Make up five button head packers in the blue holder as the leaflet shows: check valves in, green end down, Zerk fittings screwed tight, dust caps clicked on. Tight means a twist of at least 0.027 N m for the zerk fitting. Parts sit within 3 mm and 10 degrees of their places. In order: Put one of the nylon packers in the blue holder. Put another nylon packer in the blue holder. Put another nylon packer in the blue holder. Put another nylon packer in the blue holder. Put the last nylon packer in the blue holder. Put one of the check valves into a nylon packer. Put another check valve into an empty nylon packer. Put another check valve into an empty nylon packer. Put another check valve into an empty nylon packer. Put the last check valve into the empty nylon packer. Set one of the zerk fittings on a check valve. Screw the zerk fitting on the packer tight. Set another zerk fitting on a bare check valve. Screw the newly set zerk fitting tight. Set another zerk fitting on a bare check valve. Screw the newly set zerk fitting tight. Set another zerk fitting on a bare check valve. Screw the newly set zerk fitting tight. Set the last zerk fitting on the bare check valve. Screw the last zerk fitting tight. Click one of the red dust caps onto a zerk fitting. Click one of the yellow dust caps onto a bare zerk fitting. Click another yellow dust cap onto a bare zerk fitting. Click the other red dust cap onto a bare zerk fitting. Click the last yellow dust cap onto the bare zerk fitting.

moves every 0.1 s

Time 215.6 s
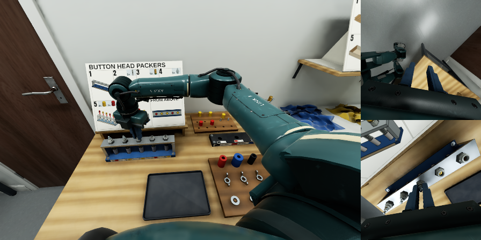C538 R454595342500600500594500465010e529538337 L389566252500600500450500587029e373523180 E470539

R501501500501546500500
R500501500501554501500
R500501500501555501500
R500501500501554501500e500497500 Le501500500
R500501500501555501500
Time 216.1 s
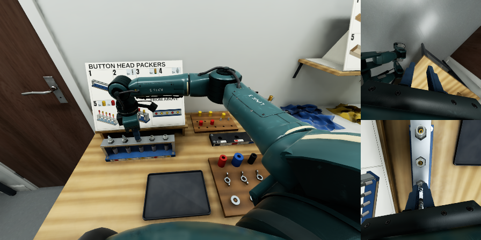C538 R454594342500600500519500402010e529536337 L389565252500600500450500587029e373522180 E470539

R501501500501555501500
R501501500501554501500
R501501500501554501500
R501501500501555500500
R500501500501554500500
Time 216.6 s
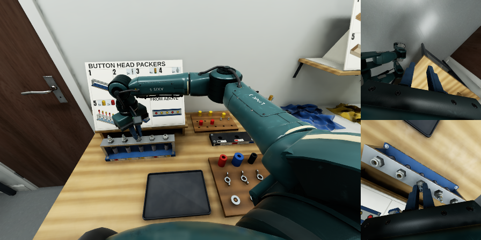C538 R454594342500600500425500433010e530536337 L389565252500600500450500587029e373522180 E470539

R500501500501554501500
R501501500501555501500
R501501500501555501500e500496500
R501501499501554500500
R500501499501555500500
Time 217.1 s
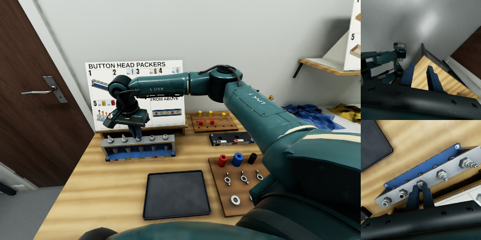C538 R454595342500600500405500530010e530535337 L389565252500600500450500587029e373522180 E470539

R500501500501554501500
R500501500501553501500
R501501500500546501500
R501501499500535500500
R501501499500520500500
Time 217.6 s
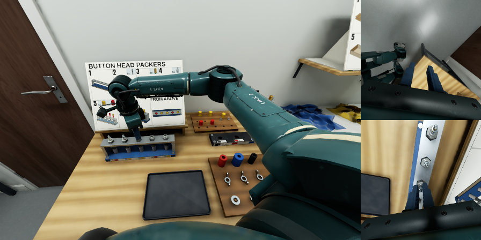C538 R454595342500600500456500590011e529536337 L389565252500600500450500587029e373522180 E470539

hold
hold
hold
R500500500500500500500
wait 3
R500500500500500500515
R500500500500500500507
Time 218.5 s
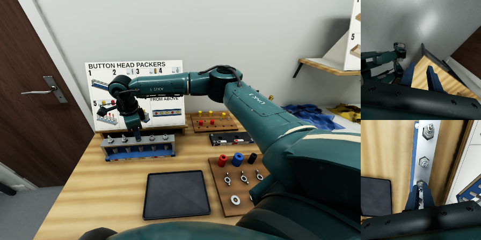C538 R454595342500600500458500591016e529536337 L389565252500600500450500587029e373522180 E470539

hold
hold
R500496500
R500487500
R508480501500501500500
R526479504500503499500
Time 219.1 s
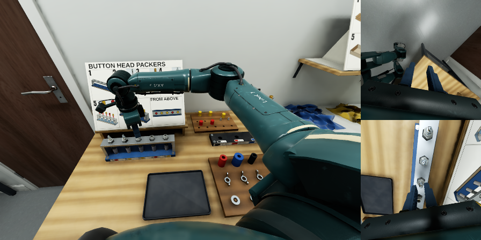C538 R455591342500600500458500591018e531533337 L389565252500600500450500587029e373522180 E470539

R543482509500505500500
R554490513499505500500
R560496517499505500500
R561499519499505500500
R559501521499505499500
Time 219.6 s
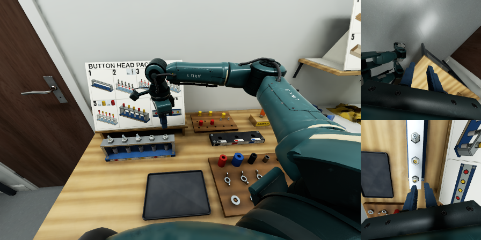C538 R485584350499600500467500595018e559532337 L389565252500600500450500587029e373522180 E470539

R558506524499506499500
R555511526500506499500
R555514529500505499500
R553515530500505500500
R553516532500505500500e527504486
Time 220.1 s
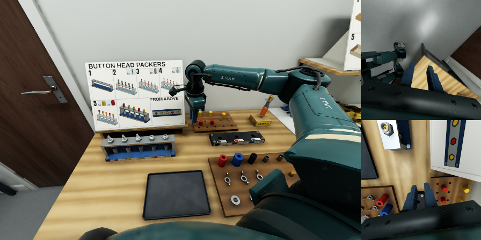C538 R515590365500600500478500597018e582536329 L389565252500600500450500587029e373522180 E470539

R551516534500505499500e519501489
R549515535500505499500
R549514537500505500500
R548514538500506500500
R545515538501505500500
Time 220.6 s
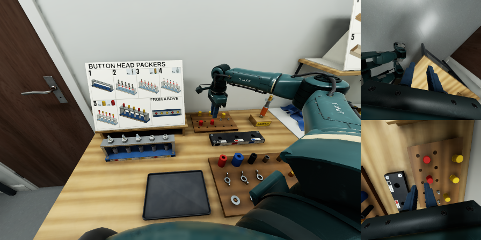C538 R543599384500600499488501599018e588538325 L389565252500600500450500587029e373522180 E470539

R540516535501504499500
R531517529501504499500
R517519517
R506517507
R500509502
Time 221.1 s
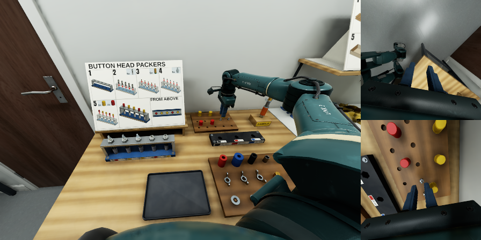C538 R557608396500600499493501600018e584542327 L389565252500600500450500587029e373522180 E470539

hold
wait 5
R499500500
hold
hold
hold
